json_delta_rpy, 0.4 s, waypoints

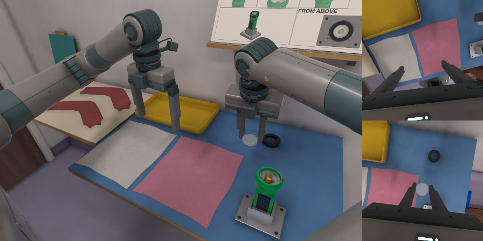R 642 -114 135, 24 4 -97, 14 -99 0, 42. L 508 121 186, 0 0 -100, 0 -100 0, 128. Base. Camera 143 -286 560, 62 53 -58, 61 -79 -8

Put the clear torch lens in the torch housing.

{"right": {"position": {"x": -84.4, "y": -64.3, "z": 57.5}, "rotation": {"roll": -0.2, "pitch": 0.7, "yaw": 0.0}, "grip": 0.25}, "left": {"position": {"x": 0.1, "y": 0.1, "z": -0.1}}}
